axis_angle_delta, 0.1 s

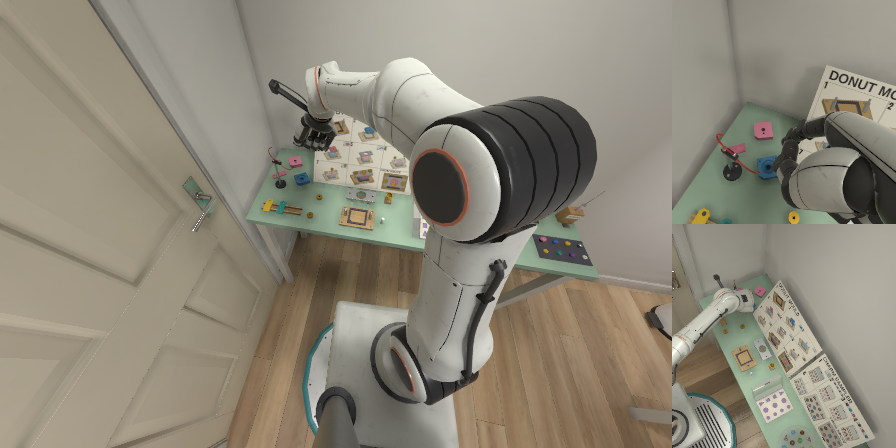R 592 365 227, -21 38 -90, 97 -5 -25, 0, tips 46 111 134, 41 156 173, 8 57 91, -14 54 83, -31 53 77. Base. Camera 11 167 726, 55 7 -83, 13 -99 0

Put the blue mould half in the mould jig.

position: 0.0 0.0 -0.3; thumb: 0.0 0.0 0.0; index: 0.0 0.0 0.0; middle: 0.0 0.0 0.0; ring: 0.0 0.0 0.0; little: 0.0 0.0 0.0
base: 0.0 0.0 0.0
